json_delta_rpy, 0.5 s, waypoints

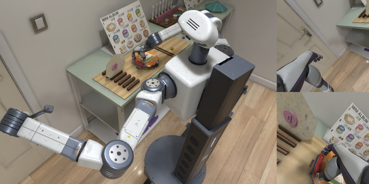R 526 -37 65, 0 1 -100, 97 25 0, 70, tips 15 4 124, 24 89 125, 6 89 125, -10 41 64, -22 40 57. L 229 703 223, 0 0 -100, -100 0 0, 96, tips 15 12 123, 21 -106 124, 4 -106 125, -13 -107 122, -28 -104 102. Base. Camera -374 631 925, 55 -41 -72, -58 -81 1

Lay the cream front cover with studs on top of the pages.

{"right": {"position": {"x": -1.5, "y": 2.6, "z": 31.9}, "grip": 0.49, "thumb": {"thumb_x": 0.0, "thumb_y": 12.1, "thumb_z": 0.0}, "index": {"index_x": 0.0, "index_y": -12.0, "index_z": 0.0}, "middle": {"middle_x": 0.0, "middle_y": -12.0, "middle_z": 0.0}, "ring": {"ring_x": 0.0, "ring_y": -1.0, "ring_z": 1.9}, "little": {"little_x": 1.0, "little_y": 0.0, "little_z": 1.8}}, "left": {"position": {"x": 0.1, "y": 0.0, "z": -0.1}}}
